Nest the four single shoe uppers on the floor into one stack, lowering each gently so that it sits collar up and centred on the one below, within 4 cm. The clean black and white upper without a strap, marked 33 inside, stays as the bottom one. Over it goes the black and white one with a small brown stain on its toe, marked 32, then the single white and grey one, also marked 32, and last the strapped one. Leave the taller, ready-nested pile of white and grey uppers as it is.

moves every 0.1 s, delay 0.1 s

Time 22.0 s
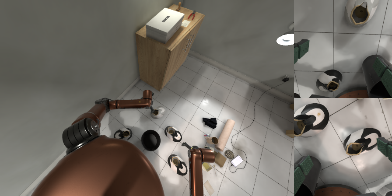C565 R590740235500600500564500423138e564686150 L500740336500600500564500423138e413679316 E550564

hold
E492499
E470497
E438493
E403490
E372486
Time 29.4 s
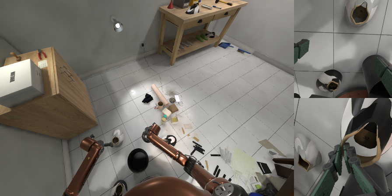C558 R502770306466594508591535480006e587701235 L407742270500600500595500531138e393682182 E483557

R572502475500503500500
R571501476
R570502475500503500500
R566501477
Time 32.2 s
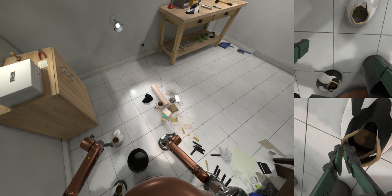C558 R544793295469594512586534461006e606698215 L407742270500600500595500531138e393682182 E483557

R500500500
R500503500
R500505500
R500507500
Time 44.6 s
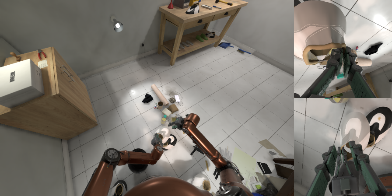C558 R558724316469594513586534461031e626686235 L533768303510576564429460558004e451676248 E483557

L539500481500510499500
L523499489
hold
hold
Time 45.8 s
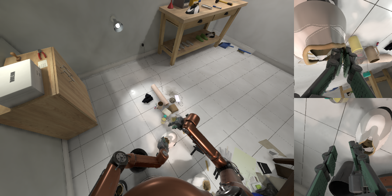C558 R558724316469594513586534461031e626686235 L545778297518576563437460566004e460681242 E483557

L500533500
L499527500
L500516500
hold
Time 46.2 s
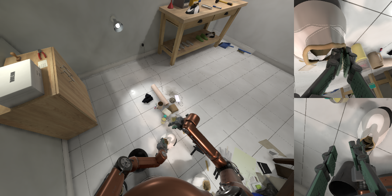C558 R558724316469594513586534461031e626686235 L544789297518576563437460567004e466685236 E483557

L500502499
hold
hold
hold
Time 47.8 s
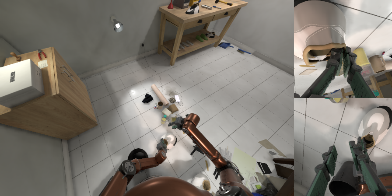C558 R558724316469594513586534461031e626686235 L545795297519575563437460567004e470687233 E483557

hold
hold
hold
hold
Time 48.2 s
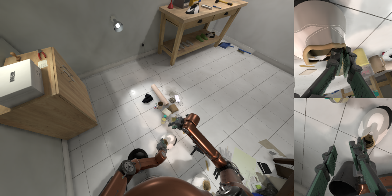C558 R558724316469594513586534461031e626686235 L545794297519576563437460567004e469687233 E483557

L500499500500500500512
hold
hold
hold
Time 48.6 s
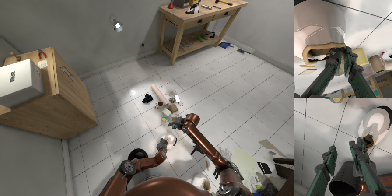C558 R558724316469594513586534461031e626686235 L545794297519576563437460567014e469686233 E483557

hold
hold
L499498497
L497491492
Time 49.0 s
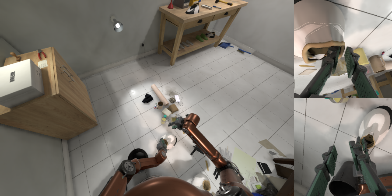C558 R558724316469594513586534461031e626686235 L545794297519576563437460567017e469686233 E483557

L496482487
L495470485
L494461486499500500500
L488453488498498501500
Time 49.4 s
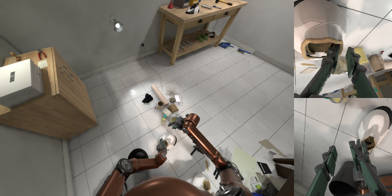C558 R558724316469594513586534461031e626686235 L543788293519576562437460567018e461685237 E483557

L481448488495497501518
L472444487493494502500
L465442486490493502500
L460443484489492503500
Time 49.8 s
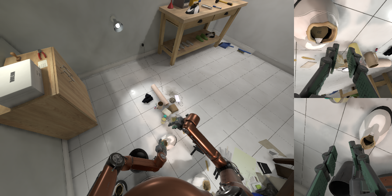C558 R558724316469594513586534461031e626686235 L537772289516579559435463567030e447678245 E483557

L455445483487491503500e454469522
L451450479486490503500
L447456476484489503500
L443465471482488503500
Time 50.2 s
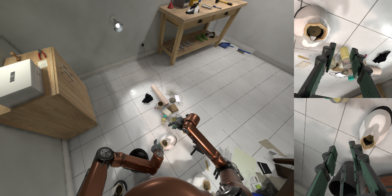C558 R558724316469594513586534461031e626686235 L523755283509587548430471565036e431669251 E483557

L440473468481487503500
L439481465480487502500
L438488461479486501500
L439494458478486500500
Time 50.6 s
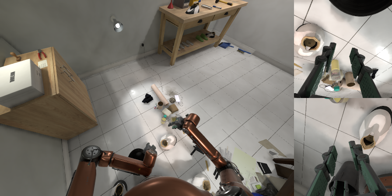C558 R558724316469594513586534461031e626686235 L505747273502595531422482560036e415662249 E483557

L440497456478485499500
L442500454478485499500
L444502452478485498500
L445504449478486497500
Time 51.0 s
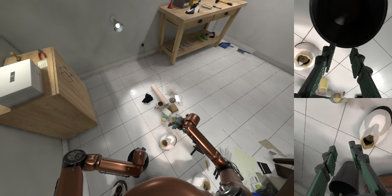C558 R558724316469594513586534461031e626686235 L487745259501600508413497549036e399656241 E483557

L447505447479486496500
L449506446479486495500
L452509444479486494500
L455512444480486493500
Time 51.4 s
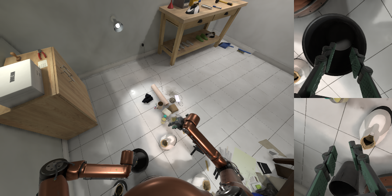C558 R558724316469594513586534461031e626686235 L470747243506599486407511535036e383650228 E483557

L457517444481487493500
L460524445482487493500
L463531446483488493500
L467538448484488493500
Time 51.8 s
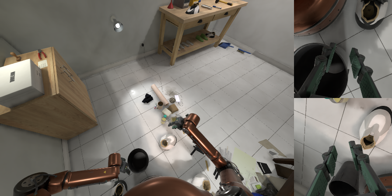C558 R558724316469594513586534461031e626686235 L457753225517593468404524517036e374645214 E483557

L471544451486490493500
L475550455488491493500
L478554459490492493500
L480555462491492494500
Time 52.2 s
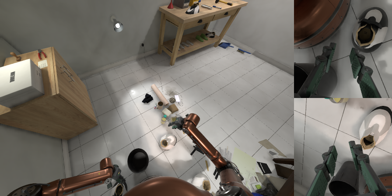C558 R558724316469594513586534461031e626686235 L448767209529585456406533502036e373649207 E483557

L483551467492493495500
L487542473494494496500
L490530482496496498500
L494517490498498499500
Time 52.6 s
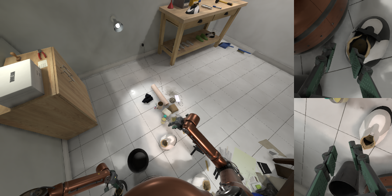C558 R558724316469594513586534461031e626686235 L443783199538579451408539491036e376657203 E483557

hold
hold
hold
hold
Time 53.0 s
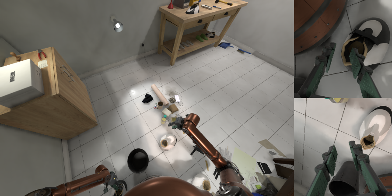C558 R558724316469594513586534461031e626686235 L442786197539578451409539490036e377658203 E483557

L502506498
L503513496
L506521493500501500500
L507525491500501501500
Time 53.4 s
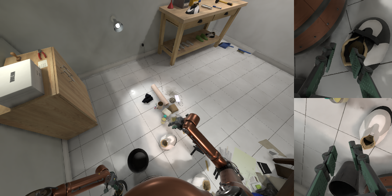C558 R558724316469594513586534461031e626686235 L442788197539578451409539490036e378660203 E483557

L509526489
L509524488
L509520488
L507517490500500500500
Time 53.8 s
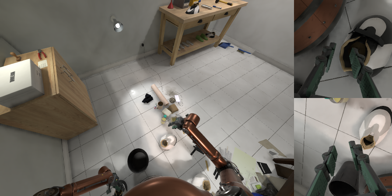C558 R558724316469594513586534461031e626686235 L445796193538578450408539491036e383667202 E483557

L505512493
L503507495
hold
hold
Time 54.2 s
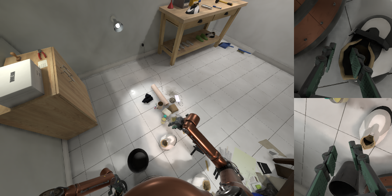C558 R558724316469594513586534461031e626686235 L447800191538578450408539491036e385669201 E483557

L500500500
L500500500500500500464
hold
hold
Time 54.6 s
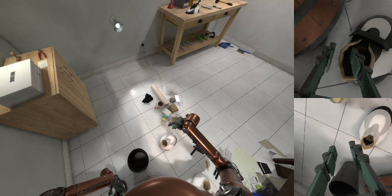C558 R558724316469594513586534461031e626686235 L447800191538578450408539491033e385670201 E483557

hold
hold
hold
hold
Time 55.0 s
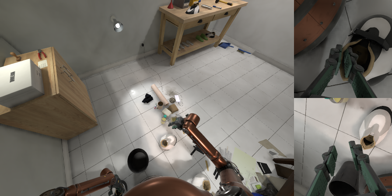C558 R558724316469594513586534461031e626686235 L447800191538578450408539491006e385670201 E483557

hold
L500500500
hold
hold
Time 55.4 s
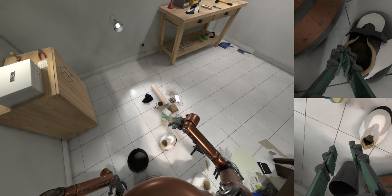C558 R558724316469594513586534461031e626686235 L447800191538578450408539491004e385669201 E483557

hold
L500490500
L500478500
L500461500
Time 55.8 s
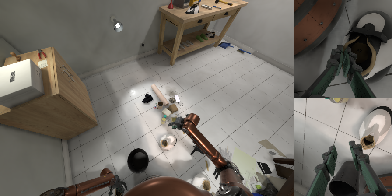C558 R558724316469594513586534461031e626686235 L447799191538578450408539491004e383668201 E483557

L501449500e474465499
L500441500e472460498
L501438501e473457497
L502436502499499500500e475457495
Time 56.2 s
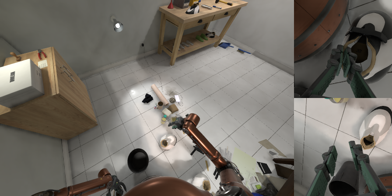C558 R558724316469594513586534461031e626686235 L447783191538579451408538491004e375656200 E483557

L503436506499497500500e477457494
L507435513499494499500e479457494
L510435520499490499500e482457495
L514436528499486499500
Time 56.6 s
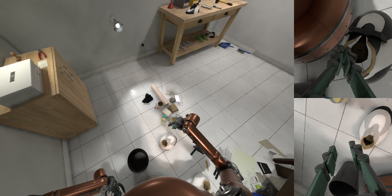C558 R558724316469594513586534461032e626686235 L448763193539579452408538488004e368643198 E483557

L517437535499483500500
L520441541499480500500
L523444546499478499500
L525452548499476499500
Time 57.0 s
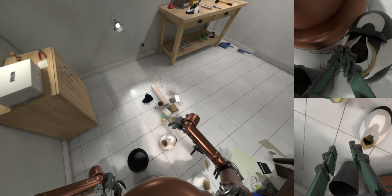C558 R558724316469594513586534461031e626686235 L453744204547579460412538471004e364631196 E483557

L527460550499475499500
L528469549499474499500
L530475550499474499500
L531481548500474500500
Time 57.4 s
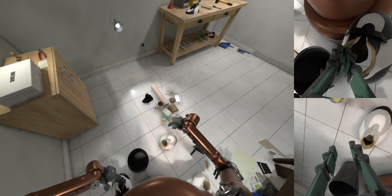C558 R558724316469594513586534461031e626686235 L461731220557578473423538448004e363627197 E483557

L532487548500473500500
L533491546500473500500
L534494545500473499500
L535496544500473499500
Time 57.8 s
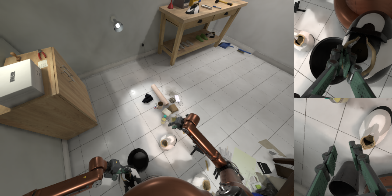C558 R558724316469594513586534461031e626686235 L471727235562578490441537428004e365633198 E483557

L536498544500473499500
L536500542500474500500
L537501541500474500500
L538502540501473500500
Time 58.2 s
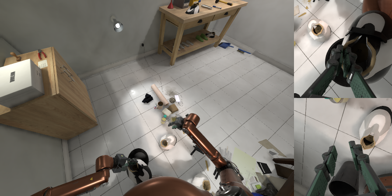C558 R558724316469594513586534461031e626686235 L482727249563578507464537414004e370648198 E483557

L539502540501473499500
L540502539501473499500
L541503538500473499500
L542505536500473500500
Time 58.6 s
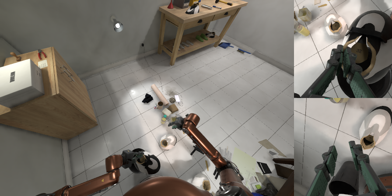C558 R558724316469594513586534461031e626686235 L494727262559577524490537408004e383669197 E483557

L543507535500473500500
L544510534500473500500
L545514533500473500500
L547519531500473500500
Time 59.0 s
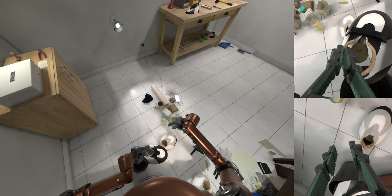C558 R558724316469594513586534461031e626686235 L507729273550577539517536408004e405688197 E483557

L548525530501473500500e587542493
L549532529501473500500e589534492
L548540527501474500500
L547548524501476500500
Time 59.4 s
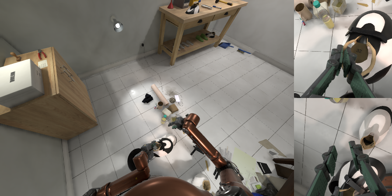C558 R558724316469594513586534461031e626686235 L522737284536577552543536417004e432700195 E483557

L544554520500478500500
L542557518500480500500
L538556516500482500500
L532548512501485500500
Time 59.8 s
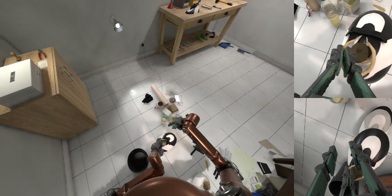C558 R558724316469594513586534461031e625686235 L536754291522577560562536430004e457703194 E483557

L524537508501489500500e542495506
L515523504
L507511502500497500500
L502504500
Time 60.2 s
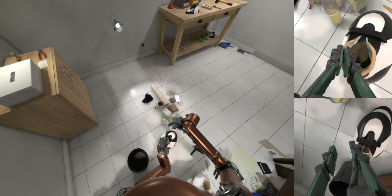C558 R558724316469594513586534461031e625686235 L543765294515576563570537439004e468702196 E483557

hold
hold
L500504499500503500500
L500508500500506500500
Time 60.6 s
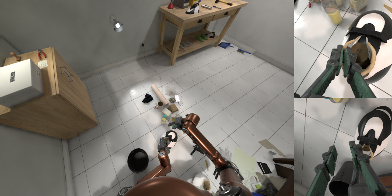C558 R558724316469594513586534461031e625686235 L543766294514577563571536439004e468702196 E483557

L500516500501511501500
L500522500501514501500
L500531499501514501500
L500536499501512501500
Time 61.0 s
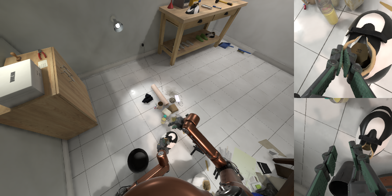C558 R558724316469594513586534461031e625686235 L543771294520576561563538432004e464702198 E483557

L500538499
L500535500
L500529500
L500523500
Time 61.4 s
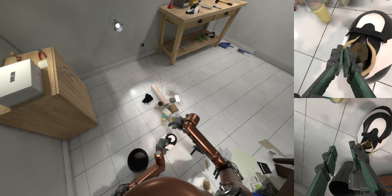C558 R558724316469594513586534461031e625686235 L543783294525576560557539428004e466701200 E483557

L499515499
hold
hold
hold
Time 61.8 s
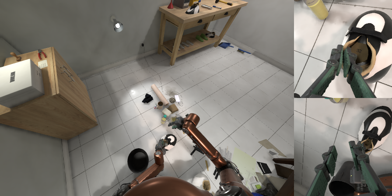C558 R558724316469594513586534461031e625686235 L543788294525576560557539427004e468701201 E483557

L500500500
hold
hold
L500500500
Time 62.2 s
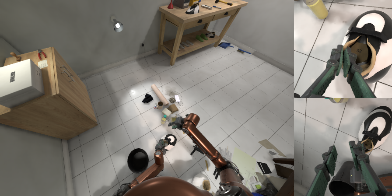C558 R558724316469594513586534461031e625686235 L543788294525576560557539427004e468701201 E483557

L500503500
L500505500
L500507500
L500507500
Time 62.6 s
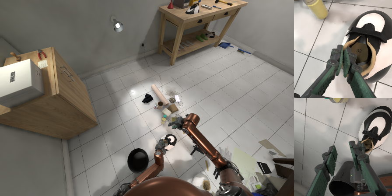C558 R558724316469594513586534461031e625686235 L543789294525576560557539427004e469701201 E483557

L500507499
L500507499
L500506499
L500507500
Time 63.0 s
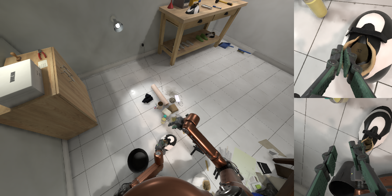C558 R558724316469594513586534461031e625686235 L543791294525576560557539427004e470700201 E483557

L500499500
hold
hold
hold
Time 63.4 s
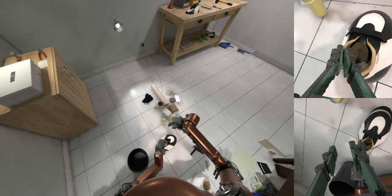C558 R558725316469594513586534461031e625686235 L543792294525576560557538427004e470700202 E483557

hold
hold
L500500500500500500512
hold
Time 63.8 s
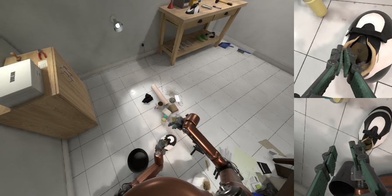C558 R558724316469594513586534461031e625686235 L543791294525576560557539427004e470700201 E483557

hold
L500499500
hold
L499494496
